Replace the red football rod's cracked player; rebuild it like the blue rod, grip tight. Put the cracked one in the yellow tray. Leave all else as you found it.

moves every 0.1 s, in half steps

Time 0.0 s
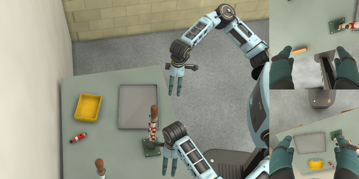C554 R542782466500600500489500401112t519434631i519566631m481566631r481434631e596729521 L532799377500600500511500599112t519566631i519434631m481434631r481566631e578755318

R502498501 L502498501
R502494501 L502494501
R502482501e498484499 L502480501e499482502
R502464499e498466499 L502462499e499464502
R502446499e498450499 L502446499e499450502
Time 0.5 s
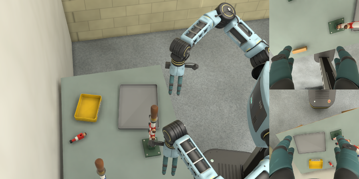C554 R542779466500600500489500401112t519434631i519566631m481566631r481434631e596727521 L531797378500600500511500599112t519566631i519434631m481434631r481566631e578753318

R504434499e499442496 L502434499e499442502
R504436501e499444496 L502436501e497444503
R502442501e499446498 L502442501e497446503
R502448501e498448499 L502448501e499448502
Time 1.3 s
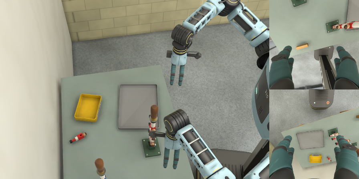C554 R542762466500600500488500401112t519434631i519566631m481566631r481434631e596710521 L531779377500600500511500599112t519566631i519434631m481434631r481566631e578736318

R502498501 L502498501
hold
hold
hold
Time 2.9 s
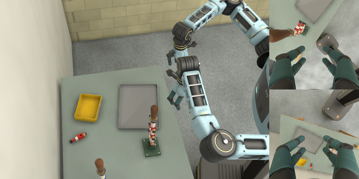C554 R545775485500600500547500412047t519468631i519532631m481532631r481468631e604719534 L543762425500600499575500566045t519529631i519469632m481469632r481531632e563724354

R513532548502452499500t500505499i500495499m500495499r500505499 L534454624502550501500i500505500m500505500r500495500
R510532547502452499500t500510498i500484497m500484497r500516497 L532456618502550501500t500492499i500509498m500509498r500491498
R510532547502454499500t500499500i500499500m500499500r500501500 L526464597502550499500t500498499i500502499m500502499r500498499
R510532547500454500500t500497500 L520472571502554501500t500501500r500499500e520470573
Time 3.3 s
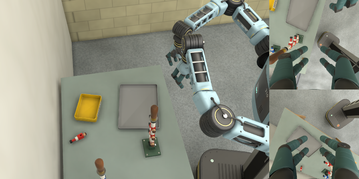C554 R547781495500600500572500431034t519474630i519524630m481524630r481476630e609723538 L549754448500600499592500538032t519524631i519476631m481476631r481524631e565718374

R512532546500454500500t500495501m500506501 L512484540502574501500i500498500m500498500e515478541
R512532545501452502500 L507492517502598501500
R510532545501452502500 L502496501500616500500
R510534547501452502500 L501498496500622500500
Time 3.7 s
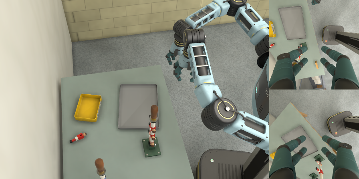C554 R548787503500600500589500453042t519471631i519529631m481529631r481471631e613727542 L550753451500600500598500482036t519526631i519474631m481474631r481526631e566716379

R510534547502454499500 L501500496500624500500e501496502
R510532547502454499500 L501500498500626500500
R510532547502452499500 L501498498500626500500
R510532547500452500500 L503498497500620500500
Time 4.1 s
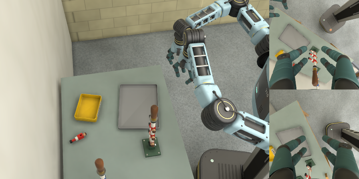C554 R550793511500600500598500480042t519471631i519529631m481529631r481471631e618730544 L549753451500600500561500421036t519526631i519474631m481474631r481526631e566716379

R510532547501452502500 L503500497500586500500
R511532549501454502500
R511532549501452502500 L501498498
R512532546502452499500 L501498498500504500500
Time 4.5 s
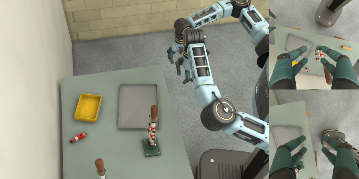C554 R551799520500600500600500508042t519471631i519529631m481529631r481471631e622733546 L549753451500600500537500407036t519526631i519474631m481474631r481526631e566717379

R512532546502452499500
R510532547502454499500e511504503
R510532547500454500500
R510532547501452502500
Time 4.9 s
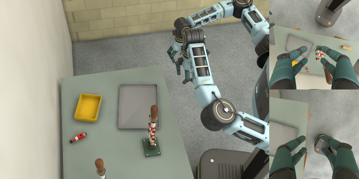C554 R553805528500600500594500534042t519471631i519529631m481529631r481471631e625735547 L549753451500600500536500407036t519526631i519474631m481474631r481526631e566717379

R510532547501452502500
R511532549501452502500
R511532549500454500500
R510532547502452499500
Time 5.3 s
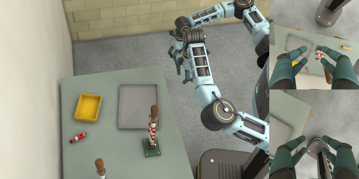C554 R554811537500600499581500559042t519471631i519529631m481529631r481471631e628737548 L549753451500600500536500407036t519526631i519474631m481474631r481526631e566717379

R510532547502452499500
R510532547502452501500
R510532547501454502500
R510532547501454502500
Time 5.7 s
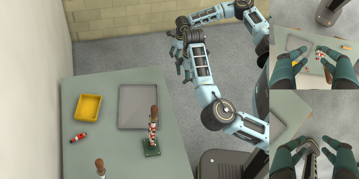C554 R555816545500600500561500579042t519471631i519529631m481529631r481471631e629738548 L549753451500600500536500407036t519526631i519474631m481474631r481526631e566717379

R512532546500452500500
R510532547500452500500
R510532547500454500500
R510528545502456501500
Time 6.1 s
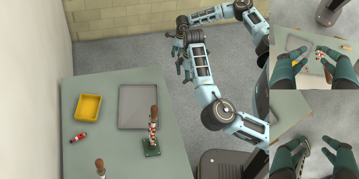C554 R557822553500600499537501593042t519471631i519529631m481529631r481471631e629740548 L549753451500600500536500407036t519526631i519474631m481474631r481526631e566717379

R509524535502464501500
R508516525502474501500
R506508513500484500500
R504502505
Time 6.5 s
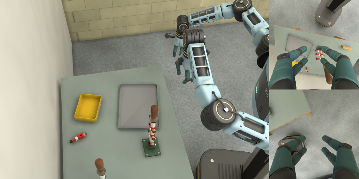C554 R558825558500600500523500597042t519471631i519529631m481529631r481471631e628740548 L549753451500600500536500407036t519526631i519474631m481474631r481526631e566717379

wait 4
L503498497
R503496497 L505498494
hold
L505498494
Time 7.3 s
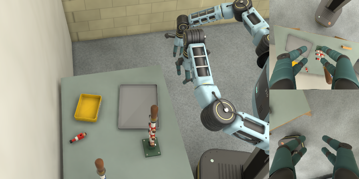C554 R558825558500600500522500598042t519471631i519529631m481529631r481471631e628741548 L550753451500600500536500407036t519526631i519474631m481474631r481526631e566717379

hold
hold
hold
B501499503
B505498510
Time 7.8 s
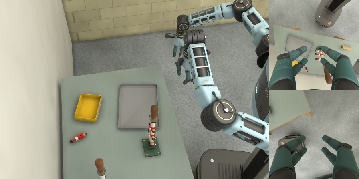C554 R558825558500600500522500598042t519471631i519529631m481529631r481471631e628741548 L550753451500600500536500407036t519526631i519474631m481474631r481526631e566717378

B511495521
B517493532
B523491543
B528489552
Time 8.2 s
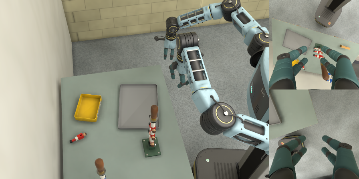C554 R539825552500600500513500599042t519471631i519529631m481529631r481471631e610741548 L541753445500600500545500410036t519526631i519474631m481474631r481526631e564717374

B532488560
B535487567
R503496497 B538486573
B541485577
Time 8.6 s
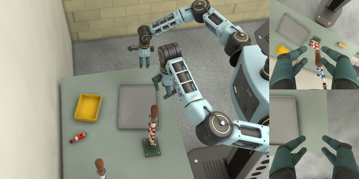C554 R501825534500600500493500600042t519471631i519529631m481529631r481471631e572741544 L524753429500600500561500421036t519526631i519474631m481474631r481526631e560717364

B542484579
B542484580
B542485579
B541486576
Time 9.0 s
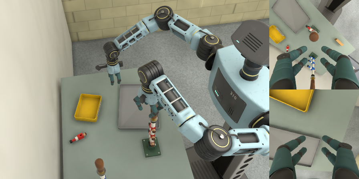C554 R465825507500600500473500596042t519471631i519529631m481529631r481471631e527740529 L509753409500600500576500435036t519526631i519474631m481474631r481526631e558717351

B538486572
B534487567
B531488559
B527490550
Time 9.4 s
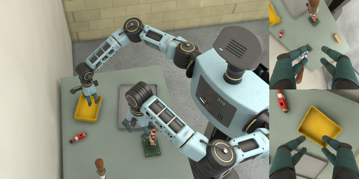C554 R433825469500600500451500587042t519471631i519529631m481529631r481471631e493740509 L499753384500600500589500455036t519526631i519474631m481474631r481526631e559717340

B521491541
B516493531
B510495520
B504498509
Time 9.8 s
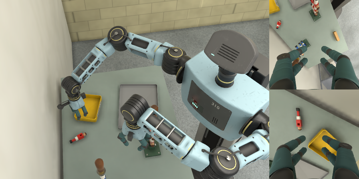C554 R423825451500600500443500582042t519471631i519529631m481529631r481471631e478740496 L496753372500600500593500464036t519526631i519474631m481474631r481526631e560717335

hold
hold
hold
hold
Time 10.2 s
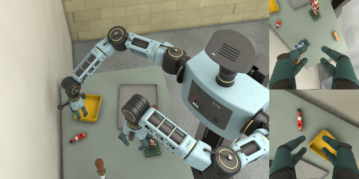C554 R423825451500600500443500582042t519471631i519529631m481529631r481471631e478740496 L497752373500600500593500464036t519526631i519474631m481474631r481526631e561717335

hold
hold
hold
R504498484
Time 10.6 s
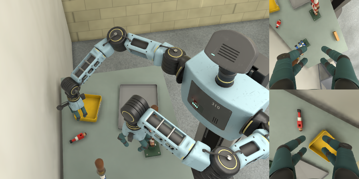C554 R423825450500600500443500582042t519471631i519529631m481529631r481471631e478741496 L496753372500600500593500464036t519526631i519474631m481474631r481526631e560717335

R500498466
R497500436
R495502416500502500500
R497514407
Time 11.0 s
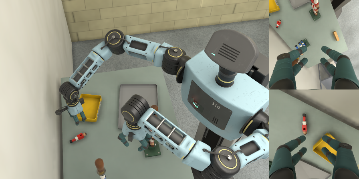C554 R422826442500600500443500582042t519471631i519529631m481529631r481471631e474741489 L496753372500600500593500464036t519526631i519474631m481474631r481526631e560717335

R496528413
R497550436
R500566460
R502568480
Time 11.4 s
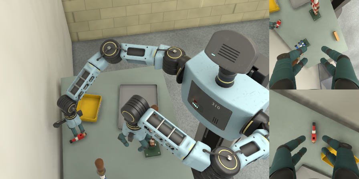C554 R421833430501600500444500583042t519471631i519529631m481529631r481471631e470744478 L496753372500600500593500464036t519526631i519474631m481474631r481526631e560717335

R502556493
R503534497
hold
R504502501501500502500
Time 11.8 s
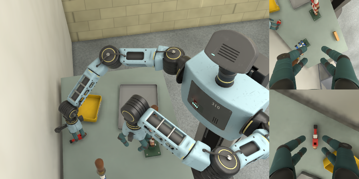C554 R421841428501600500444501583042t519471631i519529631m481529631r481471631e470747474 L496753372500600500593500464036t519526631i519474631m481474631r481526631e560717335

R502498501
hold
hold
R505508503
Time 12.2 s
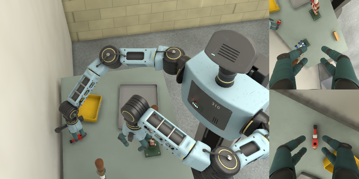C554 R421841429500600500444500583042t519471631i519529631m481529631r481471631e470747474 L496753372500600500593500464036t519526631i519474631m481474631r481526631e560717335

R506520506500502500500
R507536508
R505544509
R504544507501502502500
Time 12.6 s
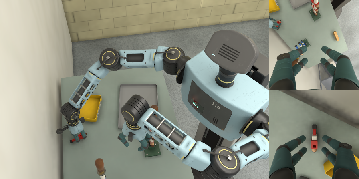C554 R421847430500600500444500583042t519471631i519529631m481529631r481471631e470750473 L496753372500600500593500464036t519526631i519474631m481474631r481526631e560717335

R503538503
hold
R504510501
hold
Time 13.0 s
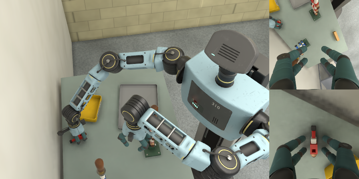C554 R421851430500600500445500584042t519471631i519529631m481529631r481471631e470753471 L496753372500600500593500464036t519526631i519474631m481474631r481526631e560717335

hold
hold
Rt500506500i500494500m500494500r500506500 L501498502
R502498499t500512500i500488500m500488500r500512500 L497496505
Rt500512500i500488500m500488500r500512500
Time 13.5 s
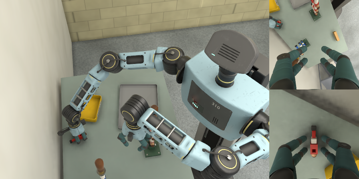C554 R421851430500600500445500584032t519476631i519524631m481524631r481475631e470753471 L496752372500600500593500464036t519526631i519474631m481474631r481526631e560717336

Rt500506500i500494500m500494500r500506500
Rt500504499i500493498m500493498r500507498 L502498501
Rt500504500i500496500m500496500r500505500
Rt500503499i500495499m500496499r500505499
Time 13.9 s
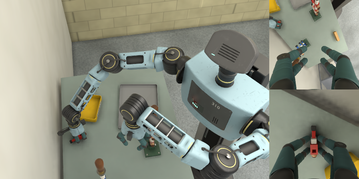C554 R421851430500600500445500584015t519484631i519515631m481517631r481483631e470753471 L495752373500600500593500464036t519526631i519474631m481474631r481526631e560717336

R502494501t500505498i500493497m500492497r500509497
R502478501t500506497i500489495m500487495r500513495
R504456501i500490496
R506426498500502500500r500512495e497462524
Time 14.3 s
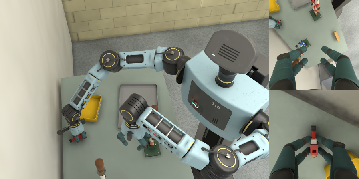C554 R421848430500600500445500584010t519487630i519512630m481516631r481484631e470751472 L495752373500600500593500464036t519526631i519474631m481474631r481526631e560717336

R510408497500504500500i500492497e499452532
R517410493500514500500
R528426489499524498500
R539448484499534498500
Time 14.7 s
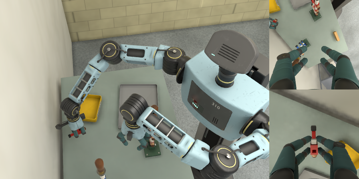C554 R423834429499600500451500587010t519487630i519512630m481516631r481485631e471743479 L495752373500600500593500464036t519526631i519474631m481474631r481526631e560717337

R546468480499542498500
R549482476500546500500
R553490475500548500500
R553492475500548500500
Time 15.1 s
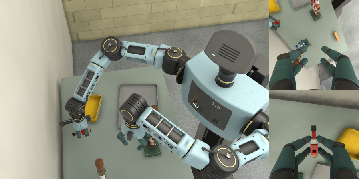C554 R430830426499600500471500596010t519487630i519512630m481516631r481485631e471741482 L495752373500600500593500464036t519526631i519474631m481474631r481526631e560717337

R553494475499548498500
R551494476499548498500
R551494476500548500500
R553494475500548500500
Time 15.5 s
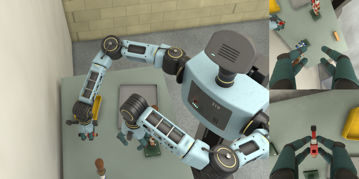C554 R439830421500600500502500600010t519487630i519512630m481516631r481485631e472741483 L495752373500600500593500464036t519526631i519474631m481474631r481526631e560717337

R553494475500550500500
R553494475500550500500e498496492
R551494476499548498500e495490489
R551494476499548498500e498496488
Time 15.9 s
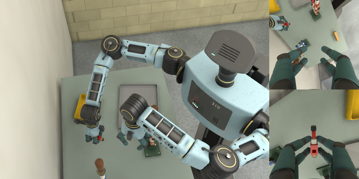C554 R448829417499600500531500595010t519487630i519512630m481516631r481485631e471740482 L495752373500600500593500464036t519526631i519474631m481474631r481526631e560717337

R554496477499548498500e496500489
R553494475500548500500e496500489
R552494478500548500500e496498487
R552494478500548500500
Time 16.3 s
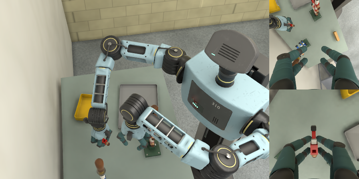C554 R455828414500600500553500585010t519487630i519512630m481516631r481485631e471740480 L495752373500600500593500464036t519526631i519474631m481474631r481526631e560717337

R550494478500546500500
R540496481500538500500
R531496486500528500500
R519498492
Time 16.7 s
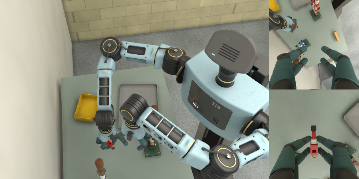C554 R463828410499600500574500567010t519487630i519512630m481516631r481485631e470740479 L495752373500600500593500464036t519526631i519474631m481474631r481526631e560717337

hold
R506498498499502498500
hold
hold
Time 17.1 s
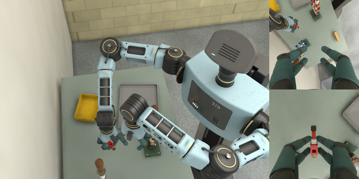C554 R464828409500600500576500565010t519487630i519512630m481516631r481485631e470740478 L495752373500600500593500464036t519526631i519474631m481474631r481526631e560717337

hold
B499501497
B495504487
R502498501 B490509472
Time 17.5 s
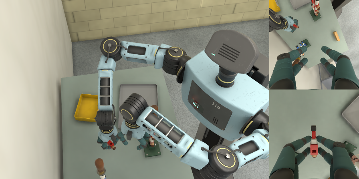C554 R464828411501600500577500564010t519487630i519512630m481516631r481485631e472740480 L495752374500600500593500463036t519526631i519474631m481474631r481526631e559717337

B485513458
B481517446
B477520437
B475523430
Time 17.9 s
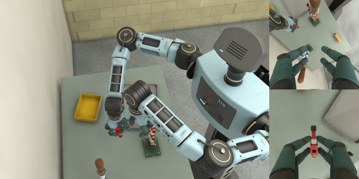C554 R472828427500600500584500554010t519487630i519512630m481516631r481485631e492740497 L498752387500600500587500451036t519526631i519474631m481474631r481526631e556717342

B475524427
B475525426
B475523429
B477521434
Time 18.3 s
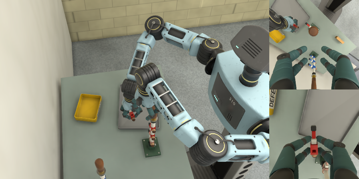C554 R492828454500600500595500532010t519487630i519512630m481516631r481485631e524740515 L507752408500600500573500431036t519526631i519474631m481474631r481526631e553717350

B480518443
B484515454
B489510467
B494506481
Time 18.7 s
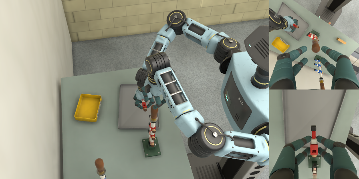C554 R507828467500600500598500518010t519487630i519512630m481516631r481485631e547740523 L515752419500600500562500422036t519526631i519474631m481474631r481526631e552717356

hold
hold
hold
R504498499
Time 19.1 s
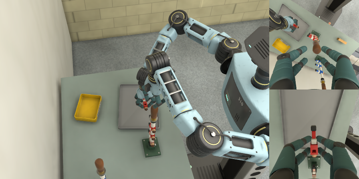C554 R507828468500600500599500517010t519487630i519512630m481516631r481485631e548740523 L515752420500600500561500421036t519526631i519474631m481474631r481526631e552717356

hold
hold
hold
hold
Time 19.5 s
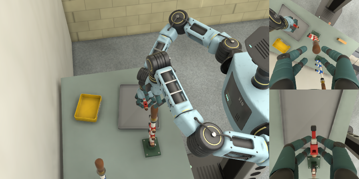C554 R508828468500600500599500517010t519487630i519512630m481516631r481485631e548740523 L516752420500600500561500421036t519526631i519474631m481474631r481526631e552717356

hold
Rt500504499i500493498m500487495r500513495
hold
hold
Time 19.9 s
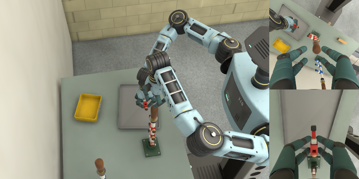C554 R507828468500600500599500517010t519487630i519513630m481516631r481485631e548740523 L515752420500600500561500421036t519526631i519474631m481474631r481526631e552717356

hold
R500512487 L503516491t500498499i500502500m500502500r500497499
R499530477 L503532482t500492498i500510498m500510498r500489497
R499562477 L502552479t500497499i500504499m500504499r500495499
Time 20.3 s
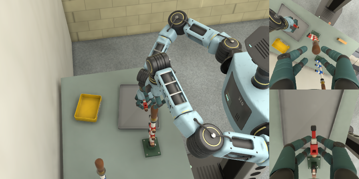C554 R507830466500600500599500517010t519486630i519513630m481516631r481485631e547740522 L516754419500600500561500421031t519524630i519476630m481476630r481523630e552718354

R500586485 L500564481t500492498i500512497m500512497r500488497
R503594495 L503566489t500503501i500496501m500496501r500505501
R504586499 L503558495
R502566501 L504536499i500493502m500493502r500508502
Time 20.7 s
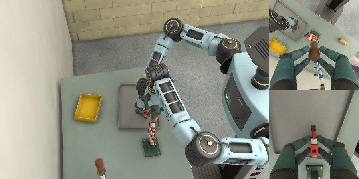C554 R507845464501600500599499517010t519486630i519513630m481516631r481485631e543747517 L515765417500600500561500421027t519522630i519479630m481479630r481520630e551723351

R504544499 L504518499
R502524499
hold
hold
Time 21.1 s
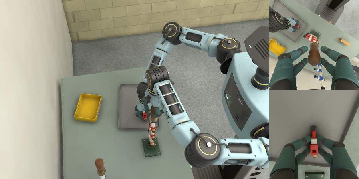C554 R507850464500600500599500517010t519487630i519513630m481515631r481485631e542750515 L515767417500600500561500421032t519524631i519476631m481476631r481524631e550724350

hold
Rt500503499i500494498m500490496r500510496 Lt500495500i500505500m500505500r500495500
Rt500501500i500498499m500497499r500503499 L501498498500498500500
Rt500499500i500501500m500501500r500499500 Lr500495500
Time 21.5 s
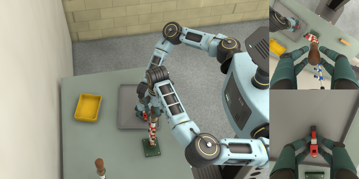C554 R507851464500600500599500517011t519486630i519513630m481516631r481484631e542750515 L515767417500600500562500421024t519520631i519480631m481480631r481520631e550724350

R502498499t500497500i500503500m500503500r500497500 Lt500495500i500505500m500505500r500495500
R504484499t500495500i500505500m500505500r500495500 L504498499500498500500i500504500m500504500r500495500
R504464499t500486500i500515500m500514500r500487500 Lt500496500i500504500m500504500r500495500
R501434498t500488501i500514501m500511500r500489500e507464517 L504498499500498500500t500495500i500504500m500504500r500495500
